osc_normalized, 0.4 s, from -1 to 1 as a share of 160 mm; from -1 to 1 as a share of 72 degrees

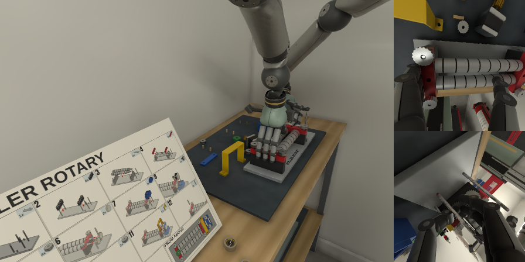R 416 -371 71, -37 79 -50, -76 5 65, 0, tips 0 -8 143, 23 8 146, 0 9 146, -23 98 133. L 417 -159 92, -2 -19 -98, -11 -98 19, 126, tips 0 76 145, 23 -75 147, 0 -75 146, -23 -75 146. Base. Camera 258 550 473, 50 -76 -43, -85 -52 -6

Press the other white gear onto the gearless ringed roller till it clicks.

[0.012, 0.078, -0.002, 0.000, 0.000, 0.000, 0.87, 0.000, -0.020, 0.010, 0.000, 0.000, 0.000, 0.000, 0.000, 0.000, 0.000, 0.003, -0.002, -0.003, -0.036, 0.005, 0.000, 0.000, 0.000, -0.91, 0.000, 0.000, 0.000, 0.000, 0.000, 0.000, 0.000, 0.000, 0.000, 0.000, 0.010, 0.002, -0.001, 0.000, -0.001]
